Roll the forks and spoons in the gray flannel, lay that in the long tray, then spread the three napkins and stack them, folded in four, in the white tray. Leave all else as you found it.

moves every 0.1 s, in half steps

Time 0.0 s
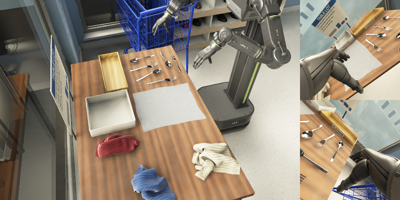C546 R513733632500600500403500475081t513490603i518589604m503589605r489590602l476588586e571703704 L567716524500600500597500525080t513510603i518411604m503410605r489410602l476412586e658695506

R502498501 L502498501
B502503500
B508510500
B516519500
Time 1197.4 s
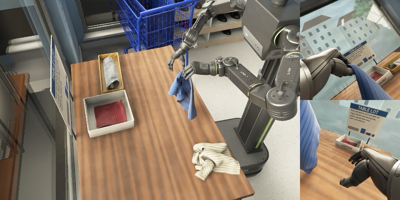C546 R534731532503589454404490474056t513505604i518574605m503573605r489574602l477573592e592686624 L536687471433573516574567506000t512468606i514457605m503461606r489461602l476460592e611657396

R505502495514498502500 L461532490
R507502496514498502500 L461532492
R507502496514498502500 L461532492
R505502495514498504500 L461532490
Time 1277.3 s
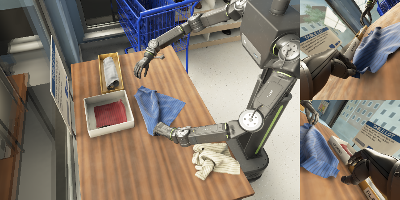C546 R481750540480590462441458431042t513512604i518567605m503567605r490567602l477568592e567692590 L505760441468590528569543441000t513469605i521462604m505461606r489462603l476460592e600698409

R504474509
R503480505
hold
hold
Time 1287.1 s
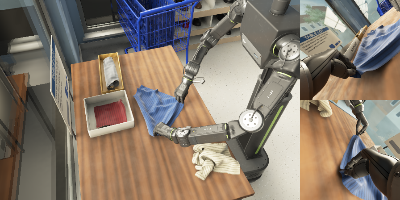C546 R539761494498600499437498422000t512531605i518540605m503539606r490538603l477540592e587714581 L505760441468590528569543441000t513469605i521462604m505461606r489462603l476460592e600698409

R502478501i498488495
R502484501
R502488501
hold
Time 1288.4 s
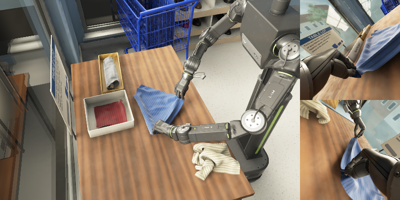C546 R539753494496600496438494422000t512531605i517540605m503539606r490538603l477540592e586712583 L504755440466590527571543444000t513469605i521462604m505461606r489462603l476460592e600695405

R496442499490496506500 L487442494501488502500
R496440499490494506500 L487442494501488502500
R496442501490494508500 L486440496503488503500
R496442501490494508500 L489440495501488502500
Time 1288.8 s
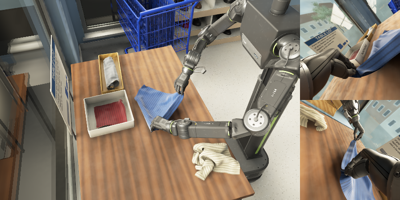C546 R538742493492599489441487420000t512531605i517540605m503539606r490538603l477540592e584710585 L501744439463589525574545450000t514469605i521462604m505461606r489462603l476460592e600689400

R496442501490496508500 L489440495501488502500
R496440501490496508500e482480514 L487440494501488502500
R498440499490494506500 L487440494501488502500
R496440499492494506500 L486440496501486502500
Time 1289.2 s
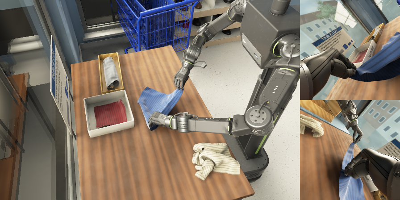C546 R537733493489598484444481420000t511531605i517540605m503539606r490538603l477540592e582707588 L498736438460589523577546455000t514469605i521462604m505461606r489462603l476460592e599680396

R496442501492494506500 L486440496501486502500
R496442501490496508500 L488440497501488502500
R498442501490496506500 L488440497501488502500
R499444502490496506500 L490440497501488502500
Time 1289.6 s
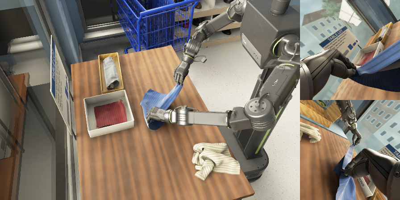C546 R535722493485596478447474419000t511530605i516540605m503540606r490538603l477540592e580705589 L496725437457588521579548462000t514469605i521461604m505461606r489462603l476460592e595667393

R499444502490494506500 L492440498501488502500
R499446502490494506500 L492442498501488504500
R499446502490494506500 L494442498501488504500e484426506
R499446502493496504500e490488506 L494442500501490504500e483430510
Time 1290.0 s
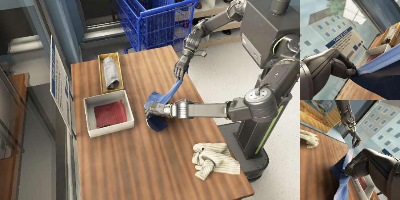C546 R535714493483595473451468419000t511530605i516540605m503540607r490538603l477540592e578702591 L494717437454587519580550468000t514469605i521461604m505461606r489462603l476460592e592654393

R499446502493496504500e484484504 L492442500501490504500e487434511
R499446502493496504500 L492442500501488504500e491444510
R498446501490496506500 L492442498501488504500e496452507
R499444502490496506500 L494442500501488504500e498458506
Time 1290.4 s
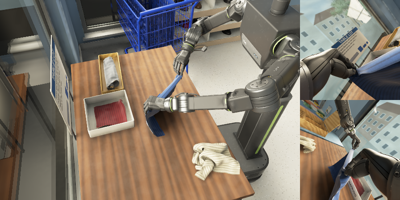C546 R534704493481593468454462420000t511530605i516540605m503540607r490538603l477540592e575700592 L492706436450585516581553474000t514469605i521461604m505461606r489462603l476460592e591644394

R499444502490496506500 L494442500501488504500e501464504
R499446502491494504500 L494442500499488504500e501468504
R499446502493494504500 L492440500501490504500e501470504
R499446502493496504500 L492440500501490504500e501472504
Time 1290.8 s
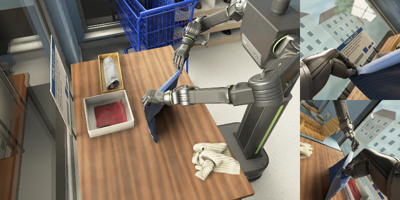C546 R534695492480590462457457420000t511530605i516540605m503540607r490538603l477540592e573697593 L491696436447584513581555480000t514469605i521461604m505461606r489462603l476460592e591638395

R499446502493496504500 L491442502501490504500e500472506
R499446502490496506500 L493444502501488504500e501480504
R499450502491496504500 L494446500501488504500e503480503
R499456502493496504500 L494454500501490504500e502492501
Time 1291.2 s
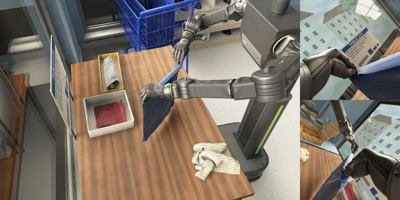C546 R533687492478588457460452422000t511530605i516540605m503541607r490538603l477540592e571694593 L489687436445583511581556486000t514469605i521461604m505461606r489462603l476460592e592633395

R499466502 L496462501e502494501
R501476502497498503500 L496474499499496502500
R502486501
hold
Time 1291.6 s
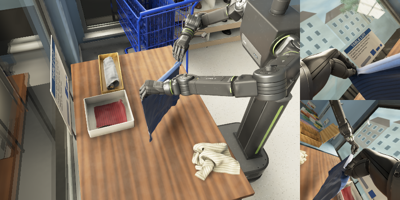C546 R532683492477587456462450422000t511531605i516540605m503541607r490538603l477540592e569693593 L488683436444582509581557488000t514469605i521461604m505461606r489462603l476460592e593631395

hold
hold
hold
hold
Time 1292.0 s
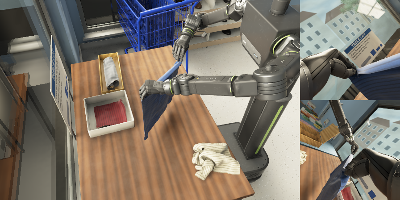C546 R532683492477587456462450422000t511531605i516540605m503541607r490538603l477540592e569693593 L488683436444582509581557488000t514469605i521461604m505461606r489462603l476460592e593631395

hold
hold
hold
hold
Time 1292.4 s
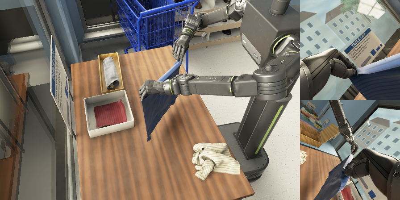C546 R532683492477587456462450422000t511531605i516540605m503541607r490538603l477540592e569693593 L488683436444582509581557488000t514469605i521461604m505461606r489462603l476460592e593631395

hold
hold
hold
hold
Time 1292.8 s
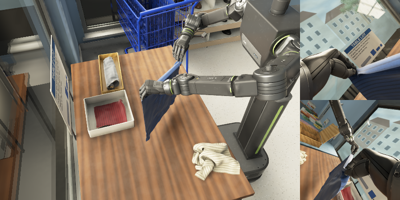C546 R532683492477587456462450422000t511531605i516540605m503541607r490538603l477540592e569693593 L488683436444582509581557488000t514469605i521461604m505461606r489462603l476460592e593631395

hold
hold
hold
hold
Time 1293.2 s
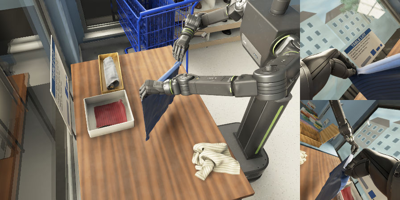C546 R532683492477587456462450422000t511531605i516540605m503541607r490538602l477540592e569693593 L488683436444582509581557488000t514469605i521461604m505461606r489462603l476460592e593631395

hold
hold
hold
hold
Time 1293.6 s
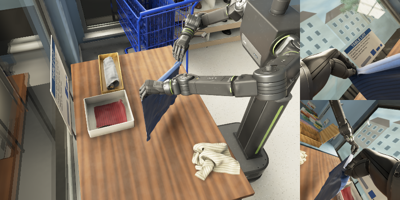C546 R532683492477587456462450422000t511531605i516540605m503541607r490538603l477540592e569693593 L488683436444582509581557488000t514469605i521461604m505461606r489462603l476460592e593631395

hold
hold
hold
hold
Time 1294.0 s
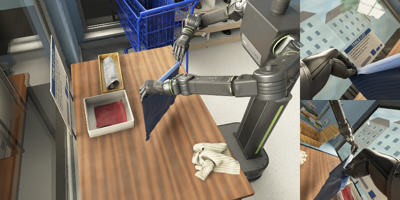C546 R532683492477587456462450422000t511531605i516540605m503541607r490538603l477540592e569693593 L488683436444582509581557488000t514469605i521461604m505461606r489462603l476460592e593631395

hold
hold
hold
hold
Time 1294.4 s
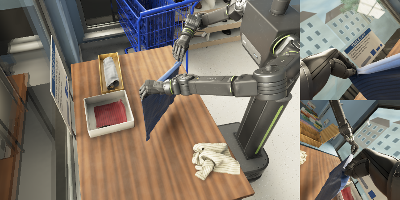C546 R532683492477587456462450422000t511531605i516540605m503541607r490538603l477540592e569693593 L488683436444582509581557488000t514469605i521461604m505461606r489462603l476460592e593631395

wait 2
R503498503 L502496501
R503492503e502492501 L502490501e498500499
R503482503e502482501 L502480501e496490499
R504478501e502476501 L500476500e496486499
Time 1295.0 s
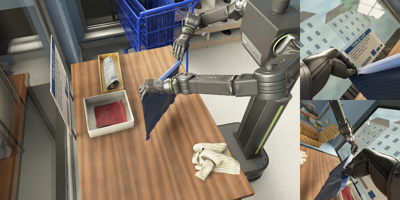C546 R532681492477587456462450422000t511531605i516540605m503541607r490538603l477540592e569692593 L489681436444582509581557488000t514469605i521461604m505461606r489462603l476460592e593631395

R504484501 Le495486503
R504492501
hold
hold
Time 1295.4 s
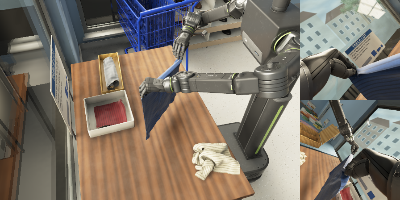C546 R532680492477587456462450422000t511531605i516540605m503541607r490538603l477540592e569689593 L488680436444582509581557488000t514469605i521461604m505461606r489462603l476460592e593628395

hold
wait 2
B500502493
B500506482
B500510468
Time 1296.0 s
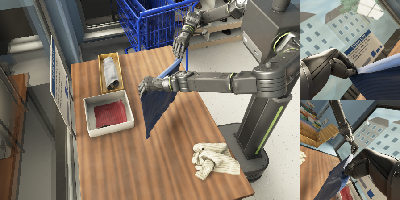C546 R532679494476587456461450423000t511531605i516540605m503541607r490538603l477540592e571689594 L487680439444582510581557486000t514469605i521462604m505461606r489462603l476460592e590628395

B501513455
B501517443
B501520434
B501522427
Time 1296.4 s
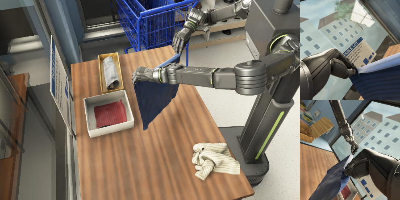C546 R532680505470587460449450430000t511531605i516540605m503541607r490538603l477540592e586689598 L479680457446582519578557474000t514469605i521462604m505461606r489462603l476460592e575628399

B502523423
L502498500500500502500 B502524421
B502524421
B502523423
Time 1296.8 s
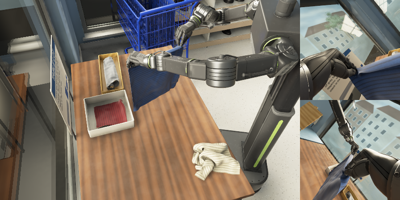C546 R536679521462587468435450443000t511531605i516540605m503541607r490538603l477540592e609689600 L473680486451582530570557457000t513469605i521462604m505461606r489462603l476460592e553629408

B502521429
B501518437
B501515447
B500512459
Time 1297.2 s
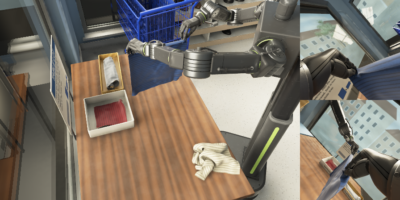C546 R541679534456587476426450456000t511531605i516540605m503541607r490538603l477540592e627689598 L473680511458582539561557445000t513469605i521462604m505461606r489462603l476460592e538629419

B500509472
B500505486
hold
hold
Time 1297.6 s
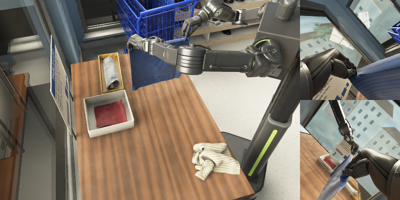C546 R543679537455587478423450460000t512531605i516540605m503541607r490538603l477540592e633689596 L474680518460582541558558442000t513469605i521462604m505461606r489462603l476460592e534629423

hold
hold
hold
hold
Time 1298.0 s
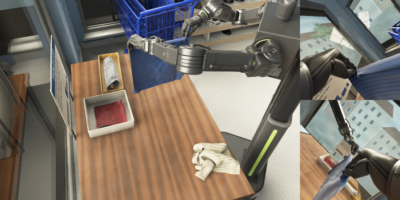C546 R543679537455587478423450460000t512531605i516540605m503541607r490538603l477540592e632689596 L474680518460582541558557442000t513469605i521462604m505461606r489462603l476460592e534629423

R502498499 L502498499
hold
hold
R504500499
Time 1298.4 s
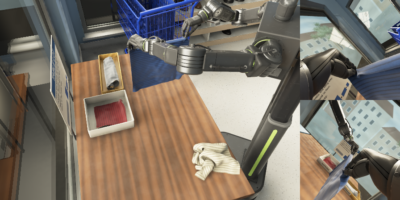C546 R543679537455587478423450460000t512531605i516540605m503541607r490538602l477540592e632689596 L474680518460582541558557442000t513469605i521462604m505461606r489462603l476460592e534629423

hold
hold
hold
hold
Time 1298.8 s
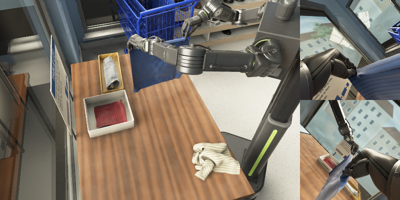C546 R543679537455587478423450460000t512531605i516540605m503541607r490538603l477540592e632689596 L474680518460582541558558442000t513469605i521462604m505461606r489462603l476460592e534629423

hold
hold
hold
hold
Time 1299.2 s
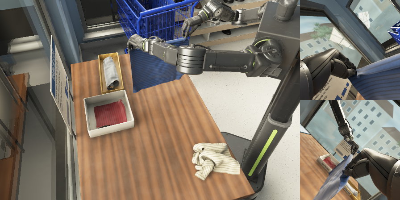C546 R543679537455587478423450460000t512531605i516540605m503541607r490538603l477540592e632689596 L474680518460582541558558442000t513469605i521462604m505461606r489462603l476460592e534629423

hold
hold
hold
hold
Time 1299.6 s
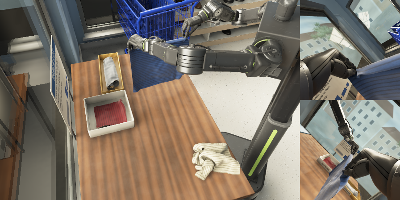C546 R543679537455587478423450460000t512531605i516540605m503541607r490538603l477540592e632689596 L474680518460582541558558442000t513469605i521462604m505461606r489462603l476460592e534629423

hold
hold
hold
hold
hold
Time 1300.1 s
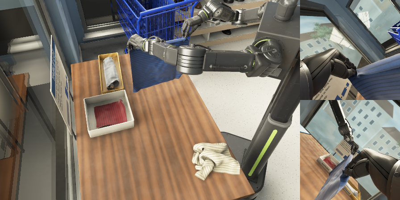C546 R543679537455587478423450460000t512531605i516540605m503541607r490538603l477540592e632689596 L474680518460582541558558442000t513469605i521462604m505461606r489462603l476460592e534629423

hold
hold
hold
hold
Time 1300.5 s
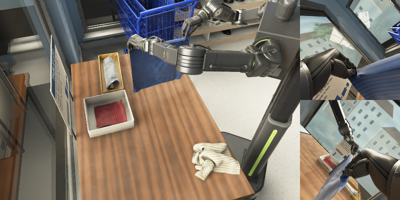C546 R543679537455587478423450460000t512531605i516540605m503541607r490538603l477540592e632689596 L474680518460582541558558442000t513469605i521462604m505461606r489462603l476460592e534629423

hold
hold
hold
Le497518497
Le495540487
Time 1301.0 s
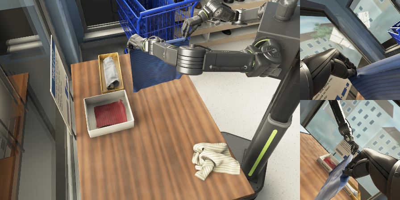C546 R543679537455587478423450460000t512531605i516540605m503541607r490538602l477540592e632689596 L474680518460582541558558442000t513469605i521462604m505461606r489462603l476460592e534629423

L502500499e494562479
Le495574476
Le496578480
Le498580484
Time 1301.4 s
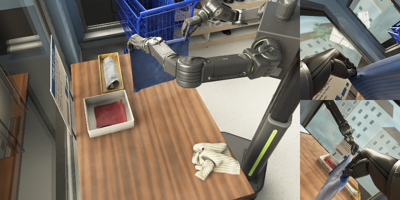C546 R543679537455587478423450460000t512531605i516540605m503541607r490538603l477540592e632689596 L475680518460582541558557442000t513469605i521462604m505461606r489462603l476460592e533639419

Le503578486
Le503582492
Le507586495
Le509588501
